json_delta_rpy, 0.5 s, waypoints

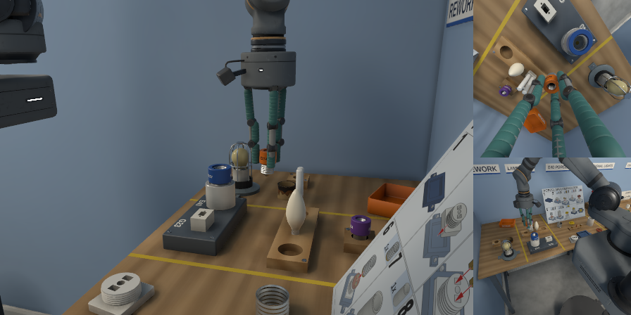R 551 253 134, 0 0 -100, -100 6 0, 32. Camera 687 -436 326, -27 93 -26, 96 27 -2

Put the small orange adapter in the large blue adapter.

{"arm": {"position": {"x": -49.6, "y": -7.4, "z": 27.2}, "rotation": {"roll": 0.2, "pitch": 0.3, "yaw": 57.3}, "grip": 0.23}}
